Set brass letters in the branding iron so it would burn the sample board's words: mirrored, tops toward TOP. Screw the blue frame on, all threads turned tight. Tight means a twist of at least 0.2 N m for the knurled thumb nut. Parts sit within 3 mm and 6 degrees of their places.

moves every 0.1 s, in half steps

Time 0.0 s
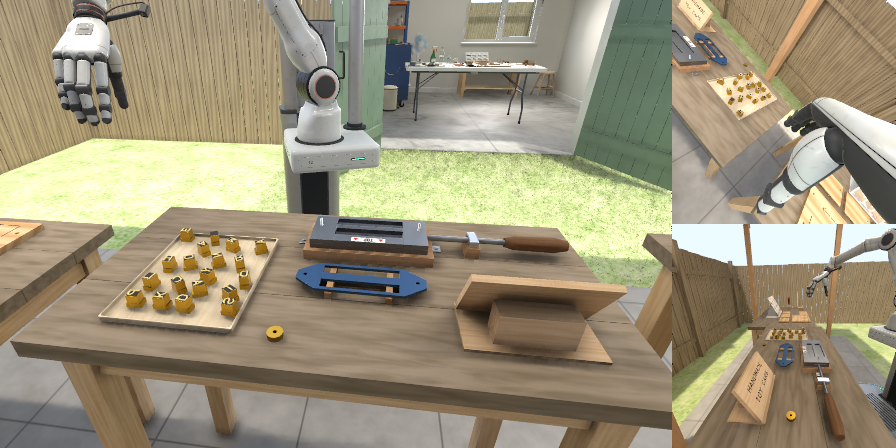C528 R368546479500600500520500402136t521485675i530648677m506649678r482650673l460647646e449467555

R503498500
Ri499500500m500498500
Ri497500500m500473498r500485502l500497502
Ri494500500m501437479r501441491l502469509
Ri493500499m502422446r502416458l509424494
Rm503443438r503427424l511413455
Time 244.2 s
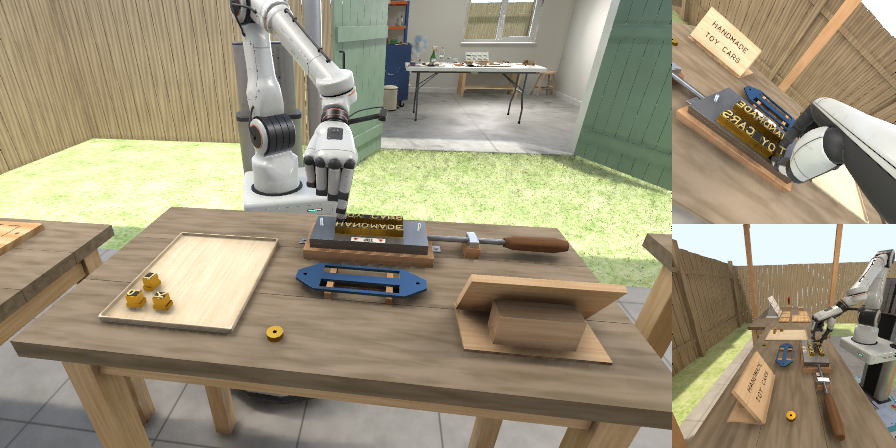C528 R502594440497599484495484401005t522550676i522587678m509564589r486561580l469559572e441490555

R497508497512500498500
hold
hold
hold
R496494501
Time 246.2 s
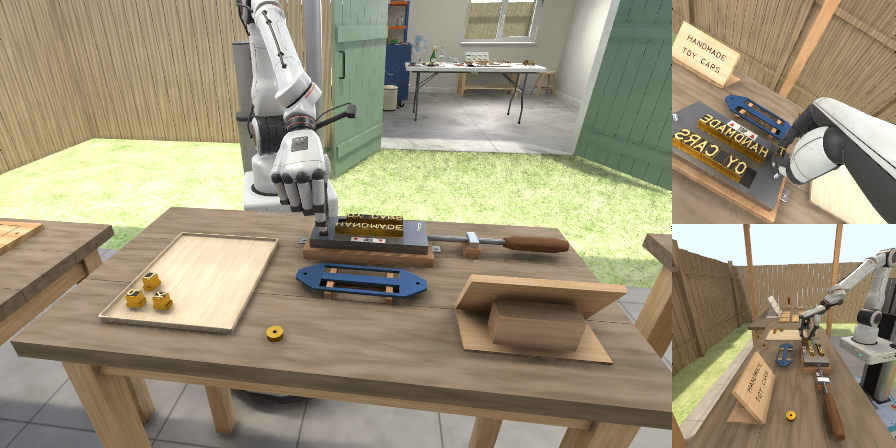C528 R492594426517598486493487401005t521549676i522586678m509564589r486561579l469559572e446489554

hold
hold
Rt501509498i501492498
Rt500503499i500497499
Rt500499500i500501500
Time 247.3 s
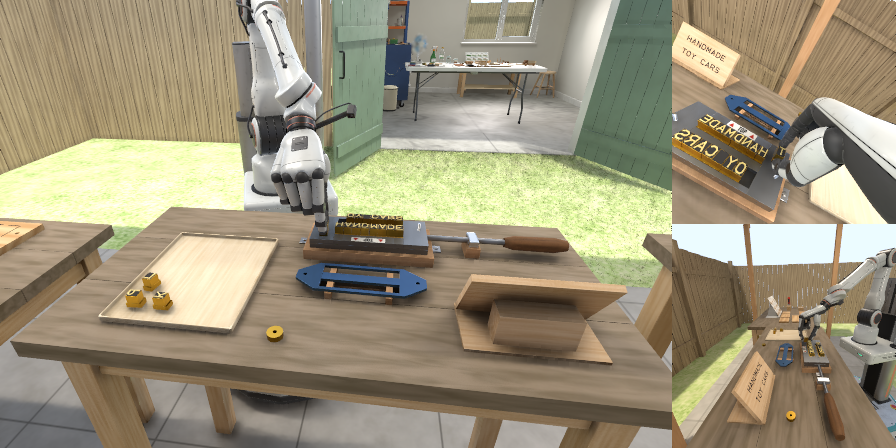C528 R492594426517598485493487401011t521545676i522590678m509564589r486561580l469559572e446489555

R498488501r500496505
R500474500501500502500t500495500i499502500m500501505r500497504l500500503
R502456499504502507500t500492500i499506500m500497506r500498504l501497504
R504446499510506515500m499499506l501498504
R506458498512510521500t501496500m499499504r500502506l502496505
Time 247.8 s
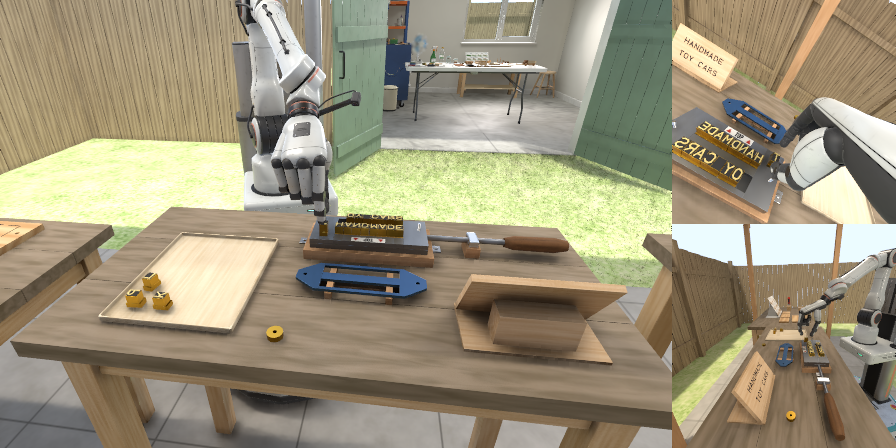C528 R492585426511599488491489401021t521537676i521595678m509562598r486556587l469557579e445490556

R506478498514512522500m499500503r500501506l501498504
R504500499508508516500m500500503r500501505l501499504
R502510499504502507500m500500503r500500503
R498510501m500500503r500500502
Rm500500503l500500501
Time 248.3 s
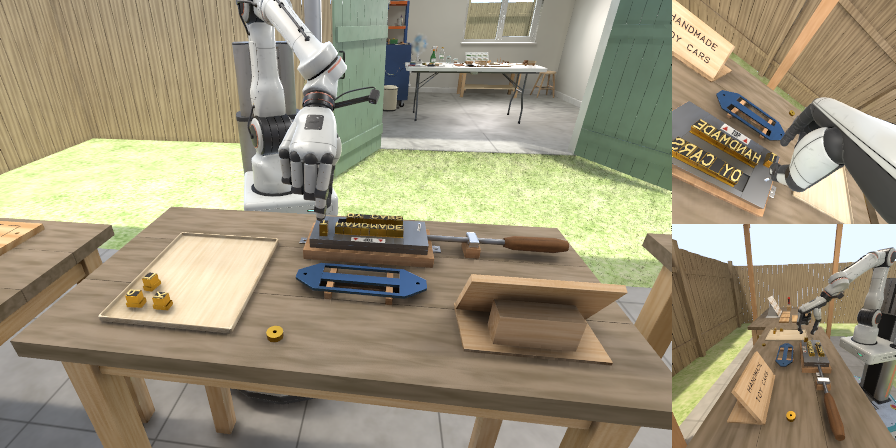C528 R493585426499600494486494401023t522536676i521597678m509562603r486558593l470556584e447489550

hold
Rm500500502
hold
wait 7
R500510500500494500500t500504500i500495500
R500520500500488500500
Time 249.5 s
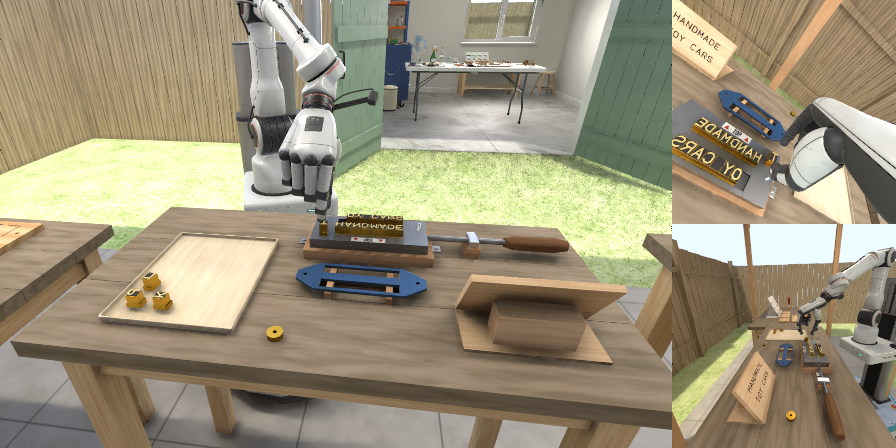C528 R493586426499600494489494401020t522538676i521595678m509562605r486557594l469555585e447489550

R498530501502490499500i500495500
R498532501502494499500t500503501i500497500
R497528500t500501500i500497499r500500499
R497520500t500505499i501492498m500500497r500500497l501500498
R498510501t500501500i500498500m499500500r500499500l501500500
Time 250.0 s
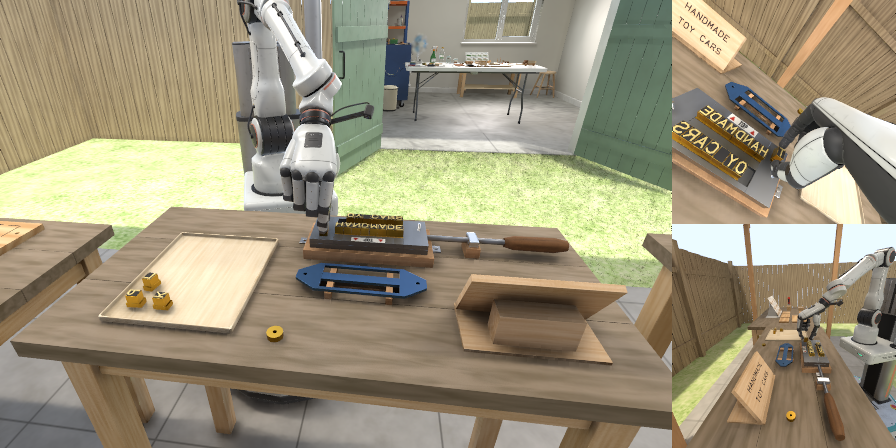C528 R493593426500600495493495400011t522543676i522588677m509562604r486557592l470555584e448489548

Rt499500500i499502500m500500501r500500501
Ri499504501
Rt500501500i500498500m500500501
Rt500503500
Rt500504500i500495500
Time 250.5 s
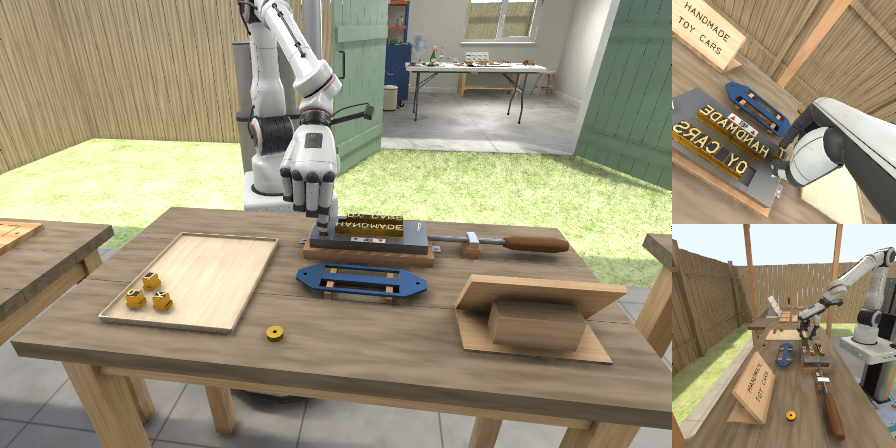C528 R493593426500600495493495400009t522544676i522588678m509562605r486557594l470555585e448489548

Ri500496500
Rt499503500i500496500
Rt500500501i500501500
Rt500503499i500496499m500500499r500500499l500500499
Rt501508497i501492497m500500496r500500496l500500497
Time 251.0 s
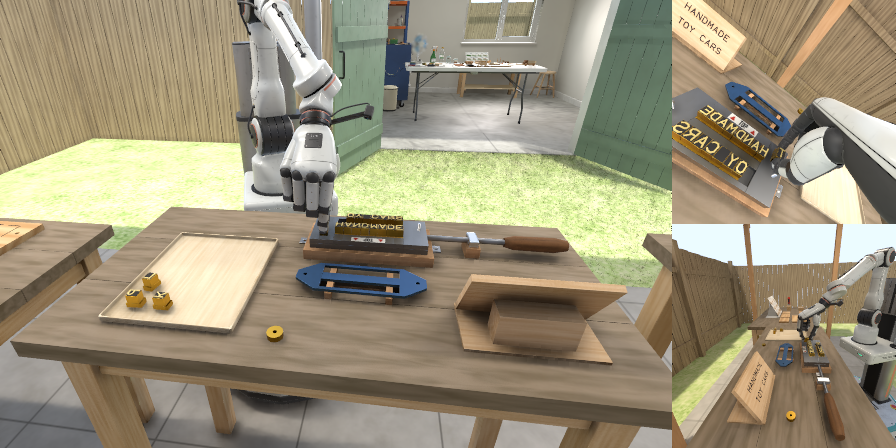C528 R493593426500600495493495400006t521546677i522586678m509562605r486557593l470555584e448489548

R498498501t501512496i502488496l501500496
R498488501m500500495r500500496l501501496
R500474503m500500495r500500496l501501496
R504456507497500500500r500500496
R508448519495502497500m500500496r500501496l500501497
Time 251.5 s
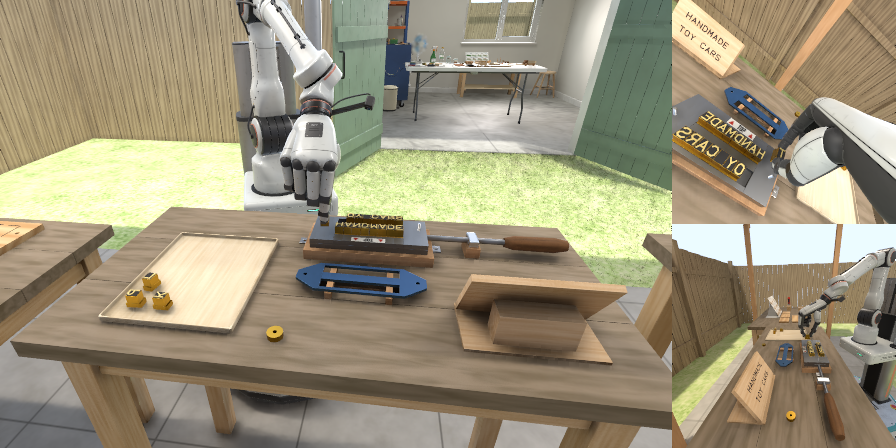C528 R494587427500600493493493400005t521547676i523584677m509562598r486557587l470556578e447489551

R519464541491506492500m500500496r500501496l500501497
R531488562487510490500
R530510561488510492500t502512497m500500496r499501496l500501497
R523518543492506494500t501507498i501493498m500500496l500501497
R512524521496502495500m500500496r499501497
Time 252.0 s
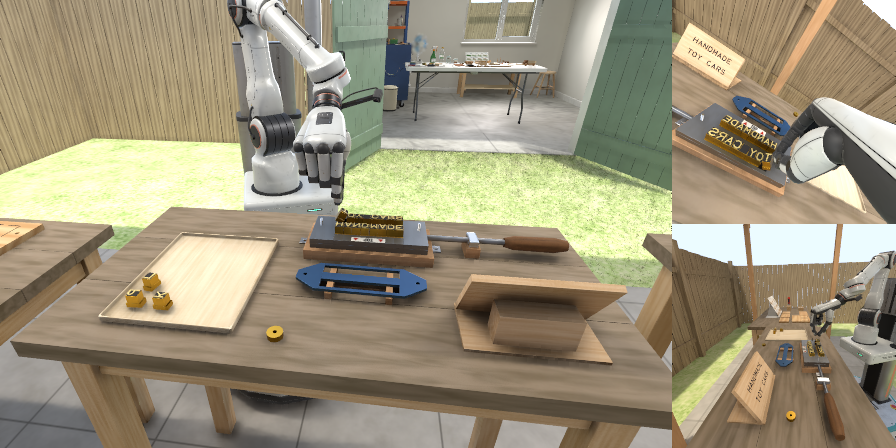C528 R501586439506598483485484402000t522556674i524575675m509563592r486558581l469558574e438491560

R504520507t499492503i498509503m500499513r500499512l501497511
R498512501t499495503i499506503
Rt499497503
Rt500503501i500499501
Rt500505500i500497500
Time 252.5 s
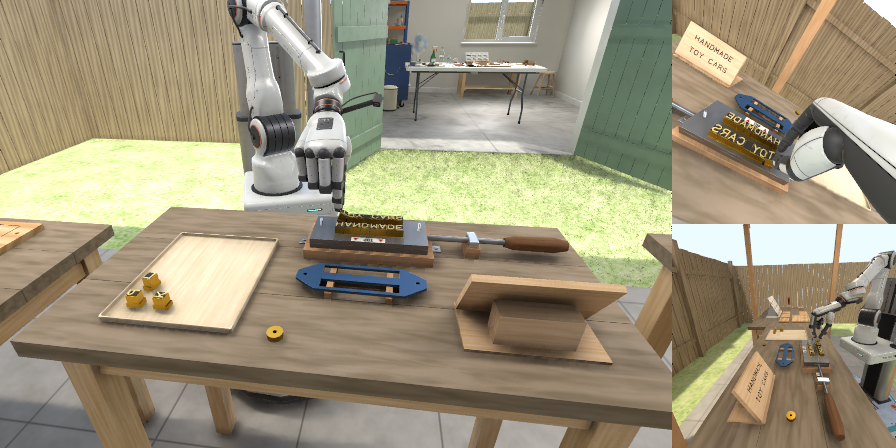C528 R501588440507598483485484402000t522552677i523581678m509562606r486557594l470555585e438491560

Rt500506500i500497501
Rt500505500i500496500
R500500500501500502500t500493500i499505500
R503500500503500510500t500486500i499512500
R506498498507502518500t500485500i499514500
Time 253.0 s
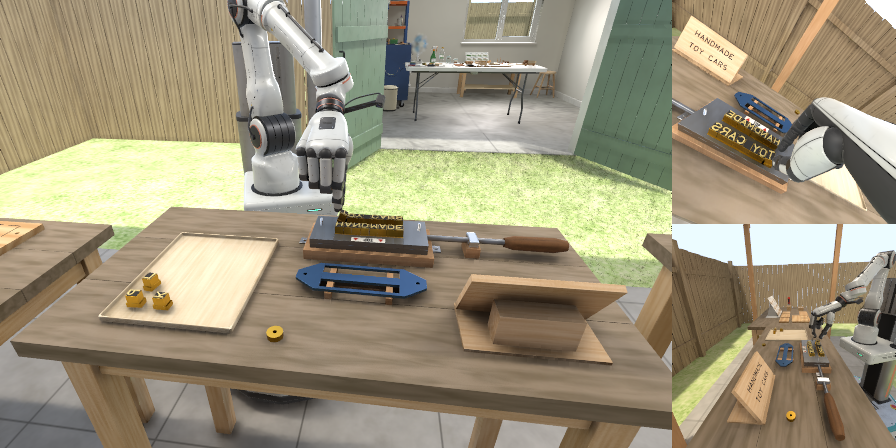C528 R501588440502599485486485402005t522547677i522586678m509562606r486557594l470555585e439491559

R510500497509502524500i499509500
R512500495510502528500
R513502497510502531500
R513502497510504528500
R510502497510504528500
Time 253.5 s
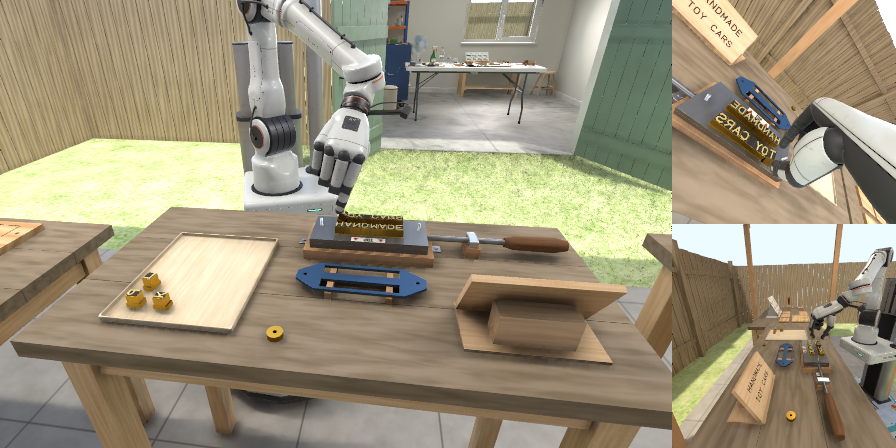C528 R503588439476597494486490401014t522541677i522591678m509562606r486557594l470555585e448489546

R509500498509502526500
R507500499508500519500
R504504499506500513500
R500514500
R499518498
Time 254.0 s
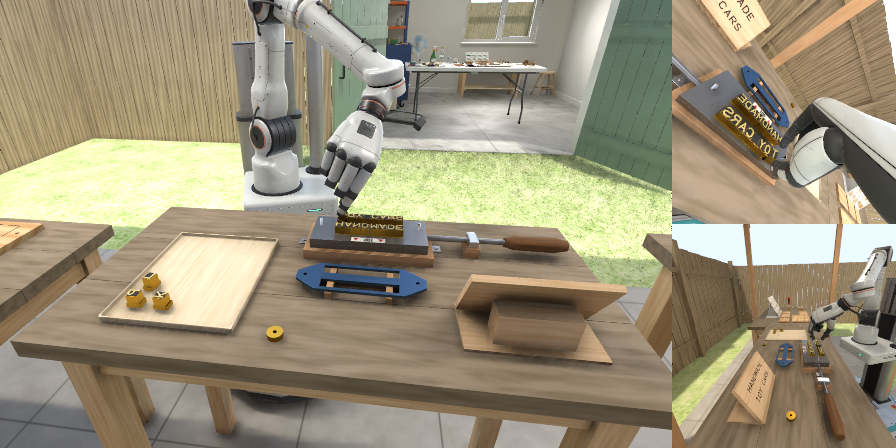C528 R504590439463593499486494401014t522541677i522591678m509562606r486557594l470555585e457489538

R497520500
R497516500
R498512501
R498508501
hold
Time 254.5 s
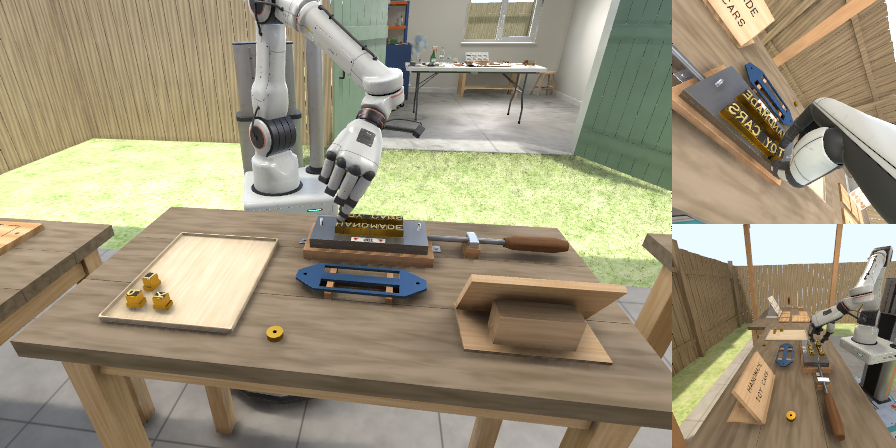C528 R504594439463593499487494401014t522541677i522591678m509562606r486557594l470555585e458489536

hold
R497500500t500503500i500499500
Rt500506500i500496500
Rt500506500i500496500
Rt499506500i500495500
Rt500505500i501495500
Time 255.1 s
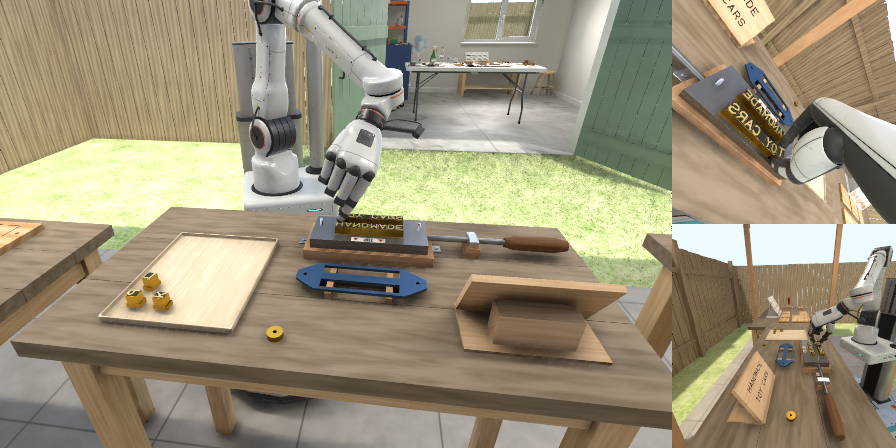C528 R504594439463593499487494401007t522547677i522587678m509562606r486557594l470555585e458489536

Rt500502499i500499499
Rt501506498i501495498m500500498r500500499l500501498
Rt501511496i501490496m500499495r500500496l501500496
Rt501513496i502488497
Rm500500495r500500496l501501496
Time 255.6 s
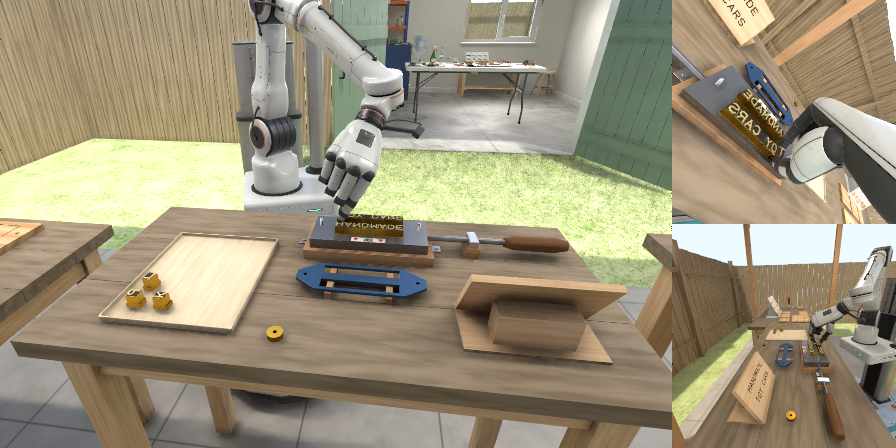C528 R504594439463593499487494401004t522549676i522586678m509561602r486557590l470555582e458489536

Rm500500495r500500496l501501496
Rr500500496
Rm500500496r500501496l500501497
Rm500500496r500501496l500501497
R496496501499500493500
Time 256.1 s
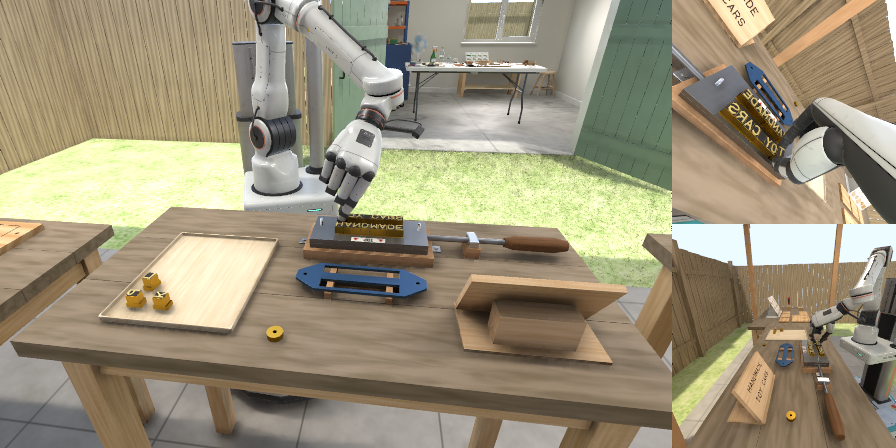C528 R504594439463593499487494401004t522549676i523586678m510562595r486558585l470557577e458489536

R494494502497500484500m500500496r500501496l500501497
R494494502497500481500t501511497m500500496l500501497
R496494501497500484500
R496496501497500484500m500501498r499502498l500501498
R496496501498500486500m499502498
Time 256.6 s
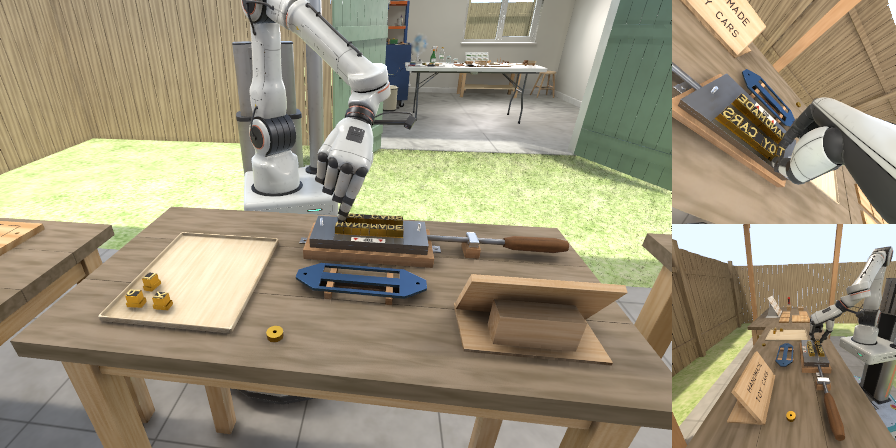C528 R504594439477597497486493401004t522549676i523586678m510562590r486559581l469559573e452489542

R496496501498500486500
R496496501497500487500
R494498502497500487500
R494500502498500486500
R491502502499500483500
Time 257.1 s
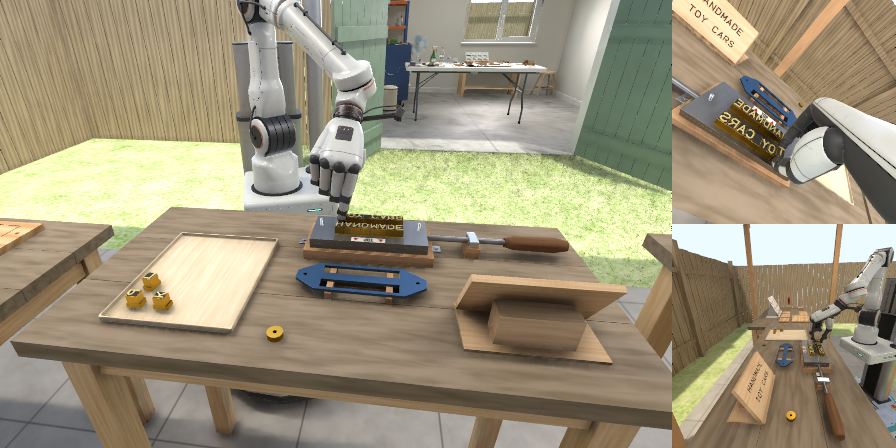C528 R503594439490599495485494401005t522549676i523586678m509564589r486560580l469559572e448489547

R488504502497500481500
R490506503497500487500
R494504502499500493500
R496504501500500497500
hold
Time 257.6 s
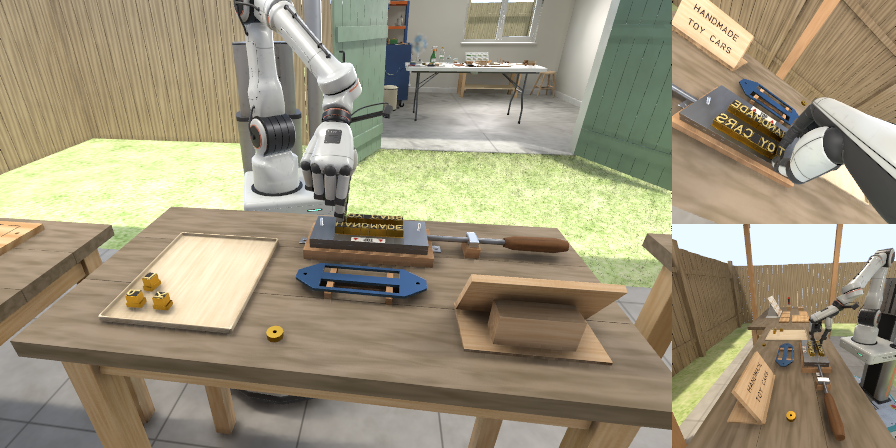C528 R502595439500600494484494401005t522549676i523586678m509564589r486560580l469559572e445489551

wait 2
Rt501507498i501493498
Rt500501500i500499500
Rt500499500i500501500
Rt500498500i500501500
Rt500498500i500502500
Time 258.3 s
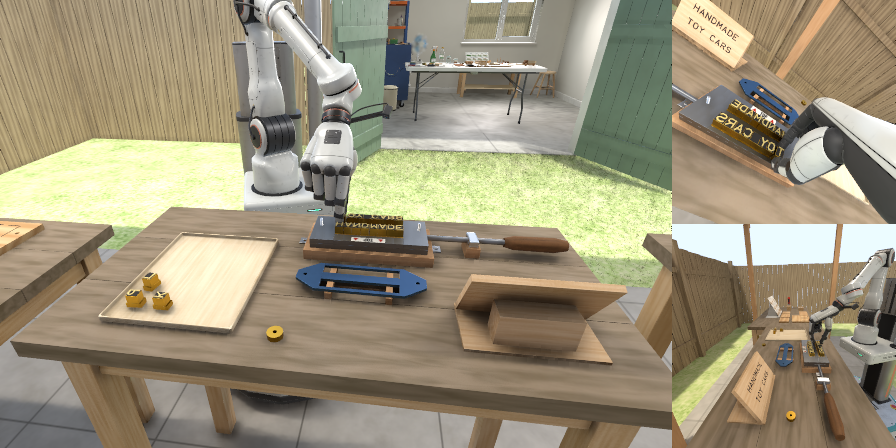C528 R502595439500600494484494401008t522547677i523588678m509564589r486560580l469559572e445489551

Rt500498500i500502500
Rt500498500i499503500
Rt500497500i499501500m500500503r500498503l500499502
Rm500498510r500497509l501497508
hold
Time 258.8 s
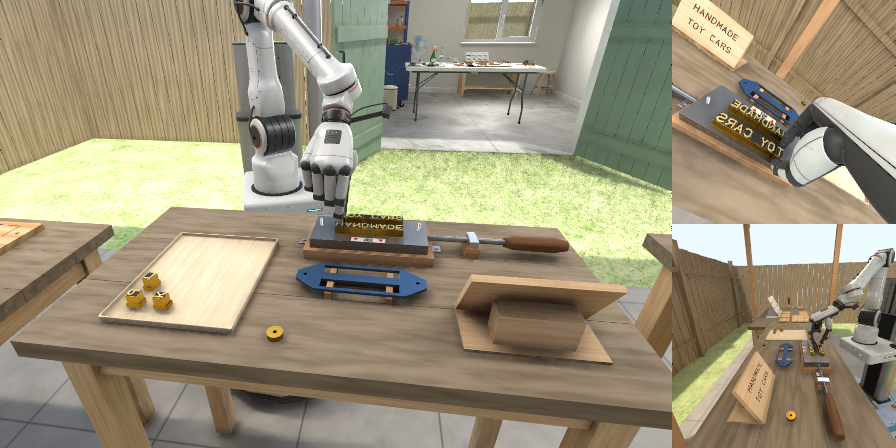C528 R502595439500600494484494401012t522543677i522590678m509562595r486557585l469557577e445489551

R500494500
R500484500m500500503r500500503l500500502
R506474500t500498500i500501500m500500503r500500503l500500502
R519472497m500500503r500500503l500500502
R535478495m500500503r500500503l501500502
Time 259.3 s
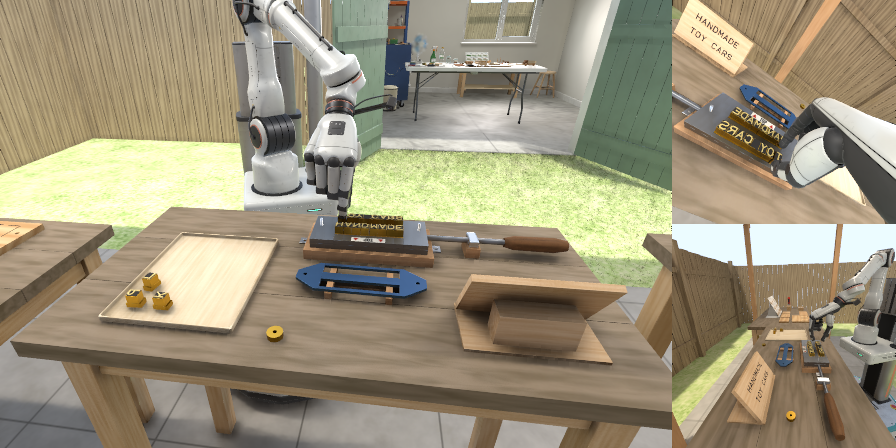C528 R505590439500600494484494401014t522541677i522592679m509561601r486557591l469556582e444489551

R548490491m500500503r500500503l501500502
R555498491m500500503l501500502
R556500492m500501503
R547500494500500500500l500499501
R533498496
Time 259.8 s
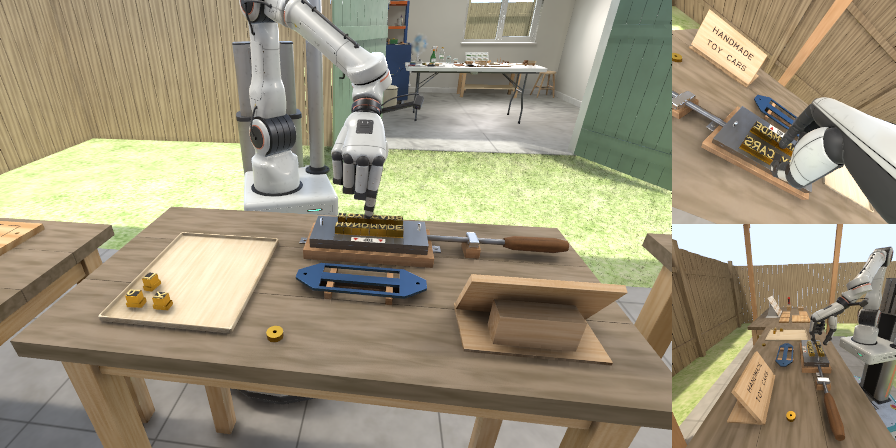C528 R519590437499600494484494401014t522541677i522592679m509562605r486557594l470556584e451489543

R517498496
hold
R500500500
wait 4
R498498501
hold
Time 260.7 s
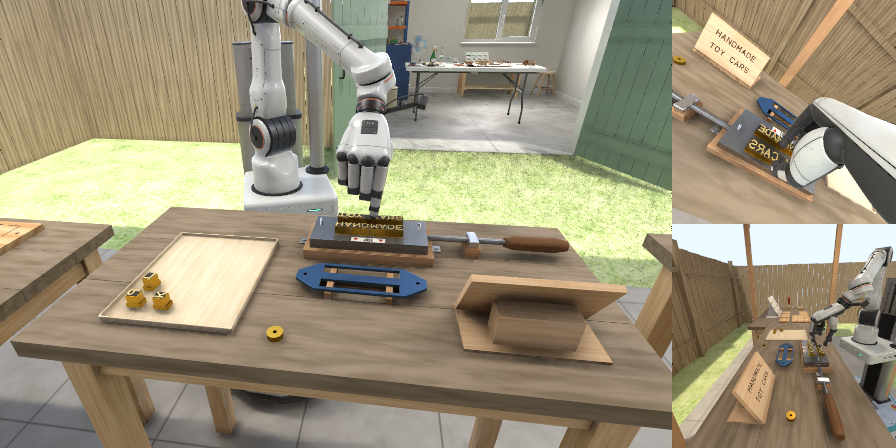C528 R521590436499600494484494401014t522541677i522592679m509562605r486557594l469555584e453489542

hold
hold
R498510501t500502500i500498499
R498522501501498502500
R500526500
R500522500
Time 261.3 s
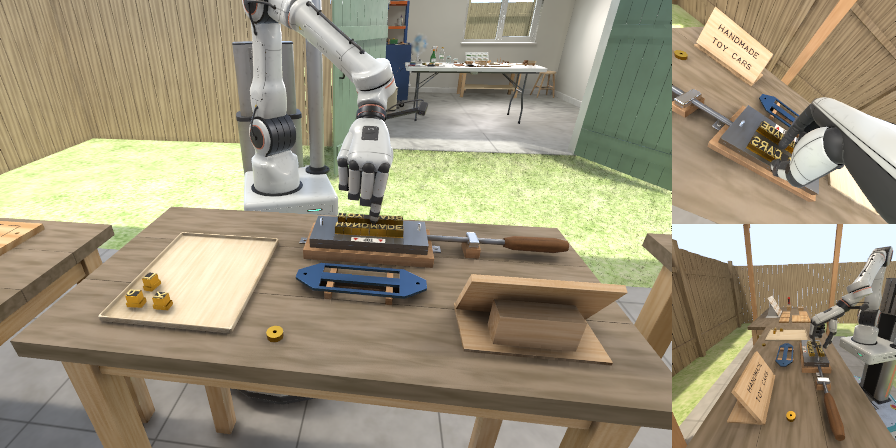C528 R521593437498600495485495401012t522543677i522590678m509562605r486557594l469555584e454489540

R498512501
hold
hold
Rt499502500i499499500
Rt500504500i500497500
Rt500505500
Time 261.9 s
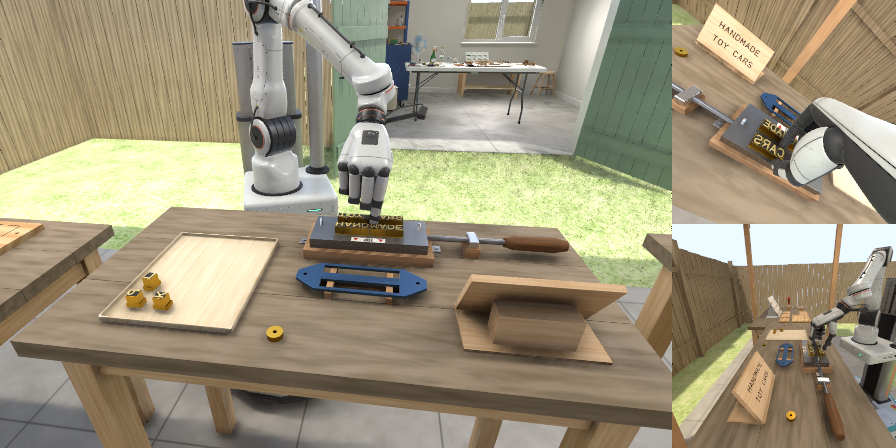C528 R521595437499600495485495401010t521545677i522589678m509562605r486557594l469555584e454489540

Rt500505500i500496500
Rt500504500i500501500
Rt500502499i500499499
Rt501506498i501494498m500500498r500500497l501501498
Rt501510496i502489497m500499495r500500496l501501496
Rt501511497i502489497r500500496
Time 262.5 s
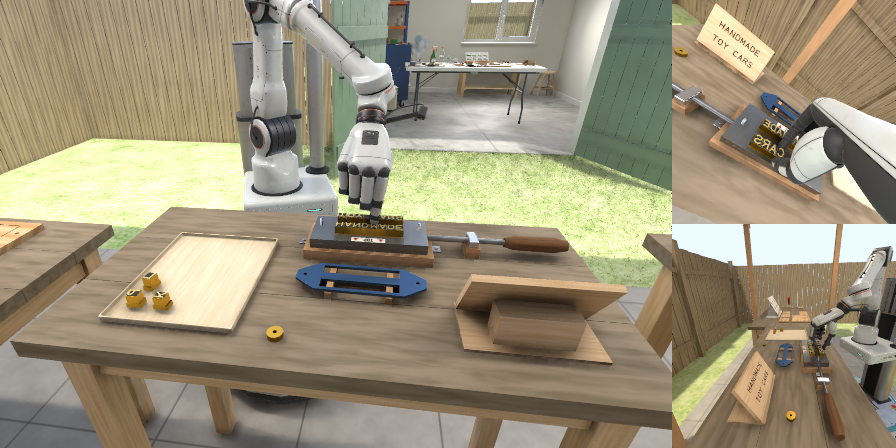C528 R521595437499600495485495401005t522549676i522587677m509562603r486557592l470556582e454489540

R497498500i501490497m500500495r500500496l501501496
R496498501m500500495r500500496l501501497
Rr500501496l501501497
R496498501m500500496r500501496l500501497
Rm500500496r500501496l500501497
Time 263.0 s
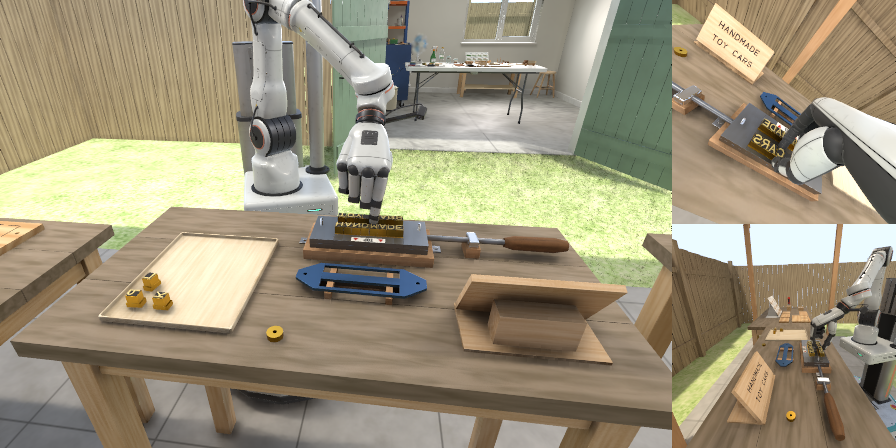C528 R521595437499600495485495401004t522549676i522586677m509562596r486558586l470557577e454489540

R496498501
Rm500500496r500501496l500501497
hold
Rm500501497r499501497l500501498
hold
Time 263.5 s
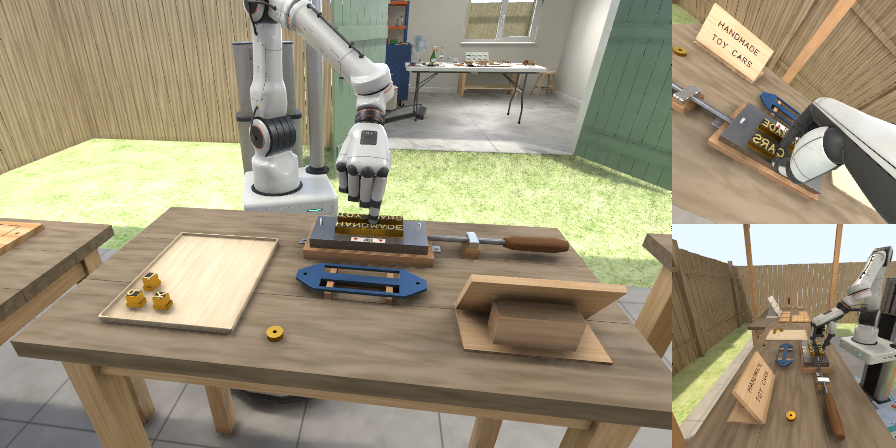C528 R520595437499600495485495401005t522549676i522586677m510563590r486559580l469559573e454489540

Rt500508498i501493498r500501499
Rt500503499i500497499r501500500
Rt500499500i500501500m500499501r501500501
Rt500499500i500501500
Rt500498500i500502500
hold
R497496500
R497486500t500497500m500500503r499499503l500499502
R496474501t500495500i500503500m500499507l500499504
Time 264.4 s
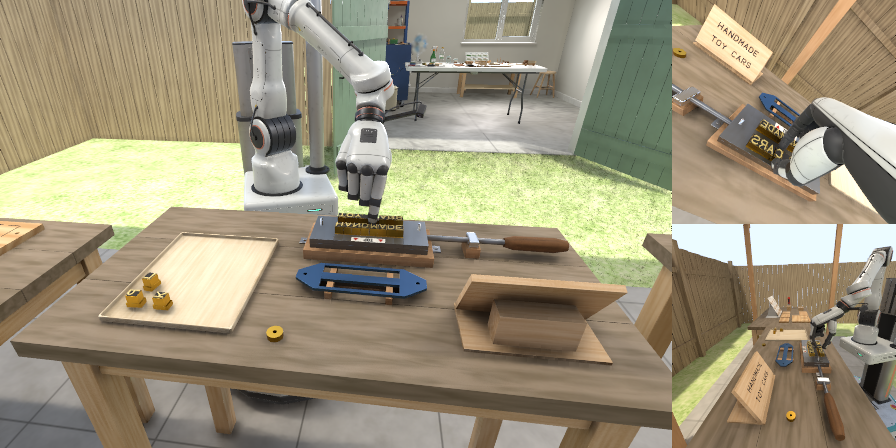C528 R520593437499600495485495401010t522545676i522589677m510562592r486558582l469559574e454489540

R487462500t500491500i499507500m499500506r499499508l500498504
R476458499m499497506r500499507l501498508
R455464496m499500507r500499504l501498506
R438472495m500501507r500500503l501499505
R436480496m500502505r500500503l500500503
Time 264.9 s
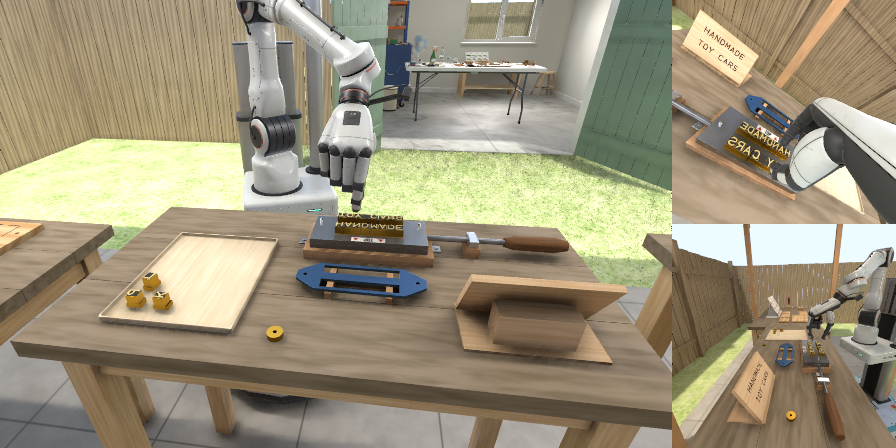C528 R510584436499600495485495401021t521537676i521597678m509561603r486557590l470556582e447489547

R446484498l500500502
R460490499r500500503
R476494499498502501500m500501501l501499501
R489496499
hold
